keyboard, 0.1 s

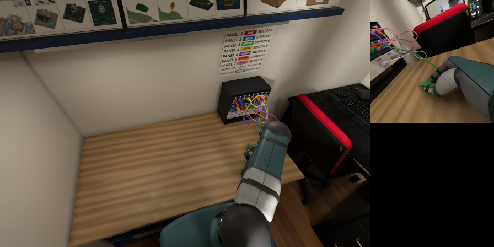R 408 914 598, -13 41 90, 99 0 14, 3, tips 16 33 125, 16 57 126, 7 44 68. Base. Head -15 49. Camera 1725, 0 75 66, 100 0 0

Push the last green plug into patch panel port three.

> a1 r13 w1 x3 thumb 0 6 -3 index 1 -6 -4 middle 0 0 -1
